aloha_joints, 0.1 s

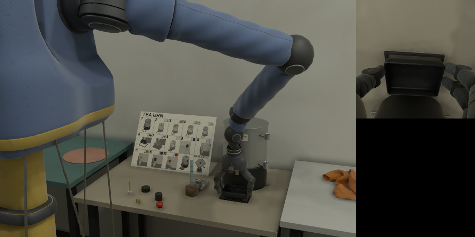R joints 71 47 -113 91 -44 -18 31, 725 -356 43, 16 3 -99, -14 99 0, 105, tips 0 -67 177, 15 61 178, -15 61 178. Torso joints 922. Base. Camera -774 -907 779, 85 46 -26, 48 -88 -1
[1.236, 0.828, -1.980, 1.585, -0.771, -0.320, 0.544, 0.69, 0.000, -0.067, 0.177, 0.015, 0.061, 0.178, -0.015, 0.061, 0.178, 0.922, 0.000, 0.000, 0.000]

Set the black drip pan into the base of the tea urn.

[1.233, 0.829, -1.981, 1.587, -0.762, -0.328, 0.540, 0.59, 0.000, -0.053, 0.177, 0.015, 0.049, 0.178, -0.015, 0.050, 0.178, 0.922, 0.000, 0.000, 0.000]
